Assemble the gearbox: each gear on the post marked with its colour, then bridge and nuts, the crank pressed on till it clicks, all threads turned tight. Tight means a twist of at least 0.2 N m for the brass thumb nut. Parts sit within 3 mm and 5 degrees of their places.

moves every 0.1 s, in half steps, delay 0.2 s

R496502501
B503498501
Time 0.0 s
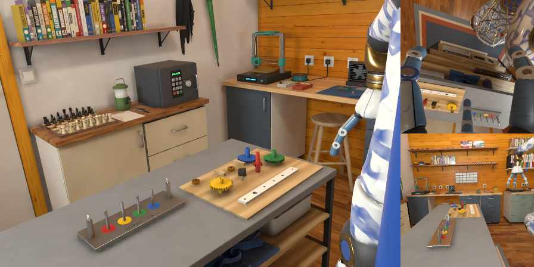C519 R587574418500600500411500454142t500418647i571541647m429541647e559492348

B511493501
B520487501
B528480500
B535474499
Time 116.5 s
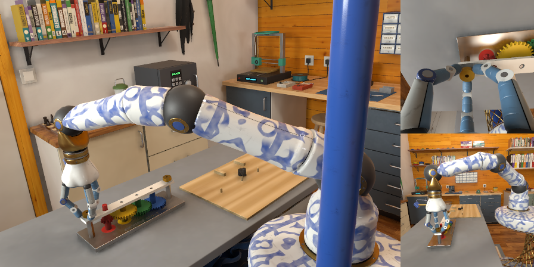C519 R417614451500600500598500521025t500479646i517510646m481510647e488541418

R495500504502390499500t500496500i505502500m497502499
R495500504500388500500
R497502503500390500500m499501500
R496502501500388500500
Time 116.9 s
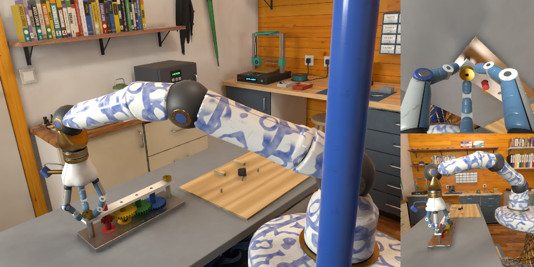C519 R417614450500600501550499587033t500475646i521512646m478512646e489540421

R494502502500390500500i500501500
R495502504500390500500
R497502503500390500500e515470493
R497502503500390500500
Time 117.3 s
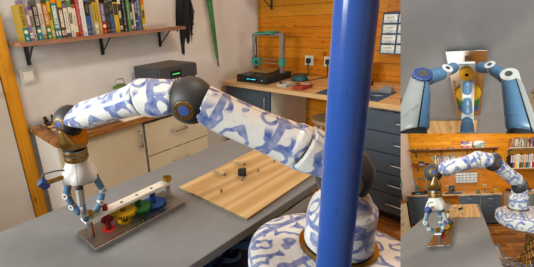C519 R417614450500600501469499595035t500474646i522513646m478512646e490539425

R495502504500390500500
R495502504500390500500
R496504501500388500500
R496504501500388500500
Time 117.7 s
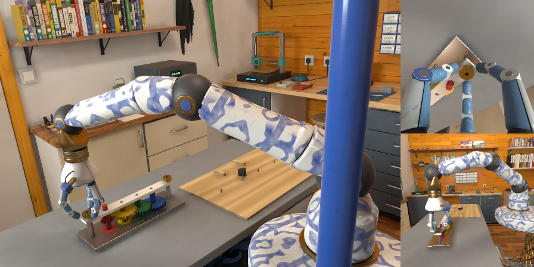C519 R417614450500600500409500541035t500474646i522513646m478512646e491538428

R497502503500390500500
R497502503500390500500
R494504502500390500500
R494504502500390500500
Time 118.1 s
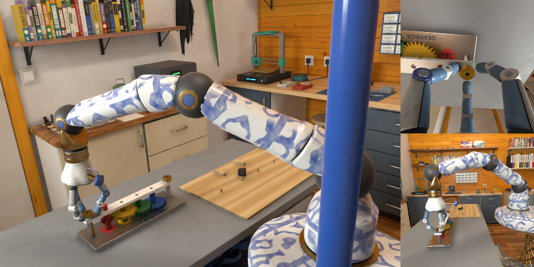C519 R417614450500600500408500460035t500474646i522513646m478512646e492538432

R497504503501390502500
R497502503501390502500
R496502501500388500500
R495504504500388500500t500502500i498499500m501500500
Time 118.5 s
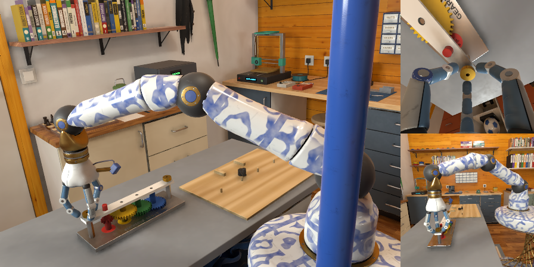C519 R417614450500600500468500405035t500474646i522513646m478512646e493539435

R495504504500390500500t500508500i493496500m506497500
R497502503501390502500t500501500i499499500m501500500
R496502501501390502500t500504499i494496498m506496498
R494502502501398502500t500503500i497498500m502499500
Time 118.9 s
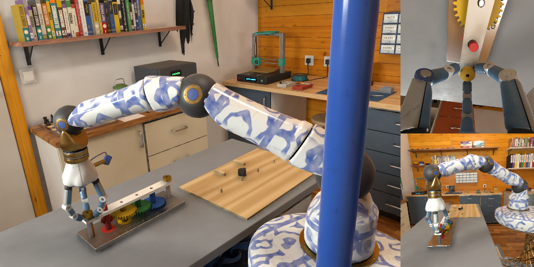C519 R417615450501600500550500413028t500479646i519511647m480511646e494540439

R494502502500436500500m503498501
R495502504500478500500t500499500i500499500m500501500
Rt500502498i494496496m505498497
Rt500504497i492494495m508496495
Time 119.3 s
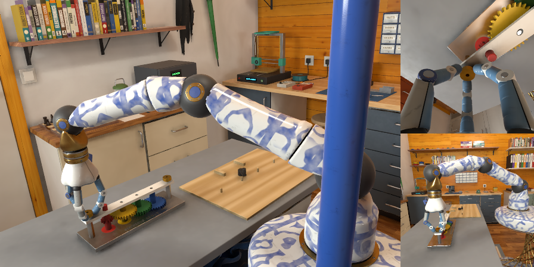C519 R417614450500600500590500456024t500481647i517511647m482510647e494541441

R497502503500508500500t500502499i496497498m504498498
R494500502500546500500t500502499i496497498m504498498
R495500504499588498500t500503499i494497497m505497498e506470473
R495502504497608499500t500505498i492497496m506496497
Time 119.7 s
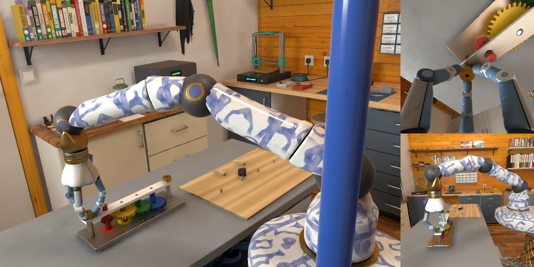C519 R417615450500600500587500451023t500481645i517509646m483510645e495541441

R495502504500612500500t500506498i490496496m507495497
R495502504500610500500i489495495m508494496
R494502502499610498500t500506498m509493496
R495502504497612499500i488495495
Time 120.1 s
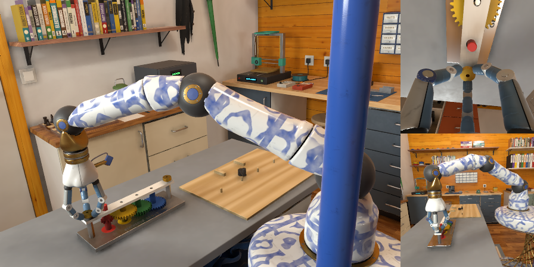C519 R417615450500600500525500403022t500482645i517510646m484510645e494540438

R495502504497612499500
R497502503499610498500t500506497m508494496
R495502504499610498500
R495502504500612500500
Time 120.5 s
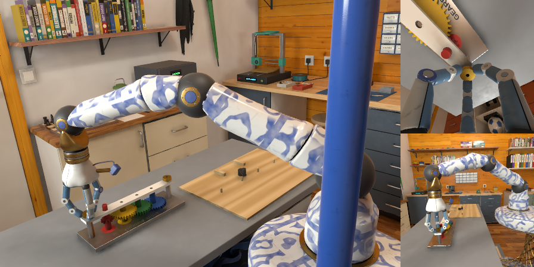C519 R417615450500600499445499416022t500482645i517509646m484510645e493539435

R495502504500610500500
R495502504499610498500
R495502504499612498500
R495502504500612500500
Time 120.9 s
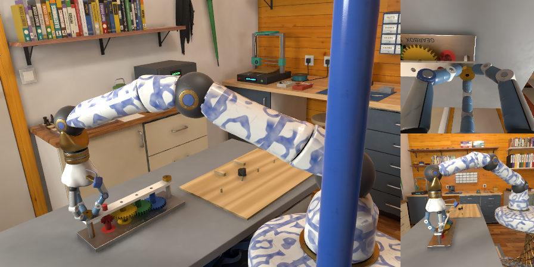C519 R417615450500600500401500484022t500481645i517509646m484509645e492538432

R497502503500610500500
R497502503498612501500e502474461
R495502504498612501500
R495502504499612498500
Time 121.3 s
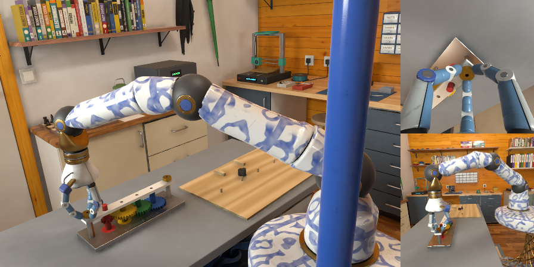C519 R417615450500600500422500563022t500481645i516509646m484509645e491538428

R495502504499610498500
R495502504500610500500
R497502503500612500500i490497495
R494502502500612500500
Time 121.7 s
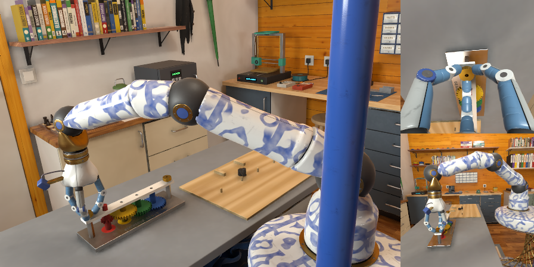C519 R417615450500600500494500600022t500481645i515509646m483508645e490539424

R494502502499610498500
R494502502499610498500
R495502504500610500500t500505498i492497496m507496496
R495502504500612500500t500502499i498499499m503498499
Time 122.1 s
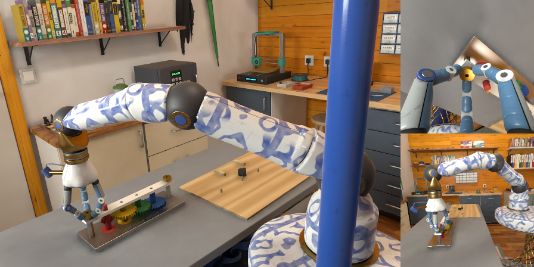C519 R417615450500600500570500571022t500481645i515510646m483509646e488541421

R495502504500594500500t500499500i501500500m499500500
R495502504500518500500t500498500i501500500m499500500
R496502501500434500500t500497500i501501500m499500500
R496500501502396499500t500497500i502501500m498501500e512470484
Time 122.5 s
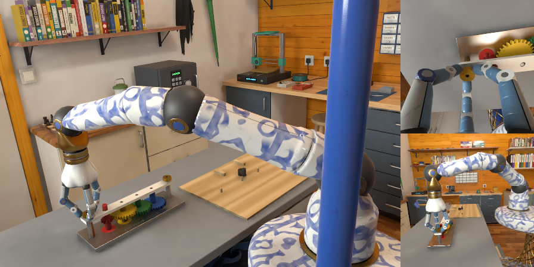C519 R417615450500600500600500509024t500480645i517510646m482510646e488542418

R495500504502390499500i502501500
R495500504500390500500i502501500
R497502503500388500500t500498501i503501500m499501500
R496502501500388500500t500498501i503501500m499502500
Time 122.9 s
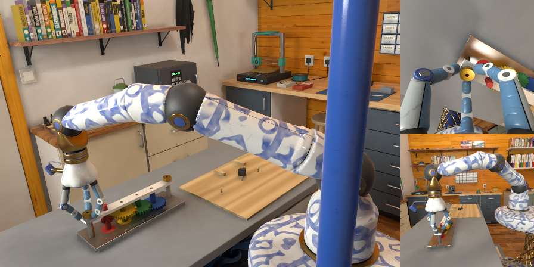C519 R417614450500600501567499574029t500477645i518512646m480511646e488541420

R496502501500388500500t500498501
R495502504500388500500i502501501m499501501
R495502504500390500500t500499500
R495502504500390500500t500499500
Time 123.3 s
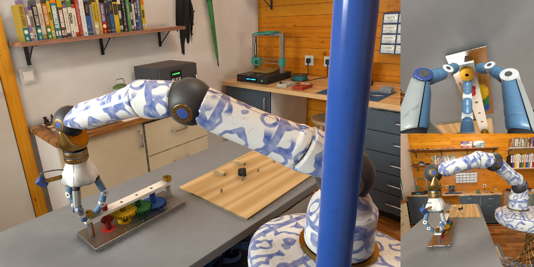C519 R417614450500600501489499599034t500475646i521513646m479513646e490539423

R497502503500390500500
R497502503500390500500
R496502501500390500500
R494502502500388500500
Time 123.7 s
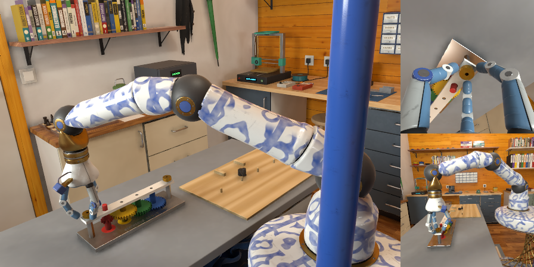C519 R417614450500600501419499559036t500474646i522513647m478513647e491538427

R497502503500390500500
R497504503500390500500
R497504503500390500500e513474496
R494502502500390500500
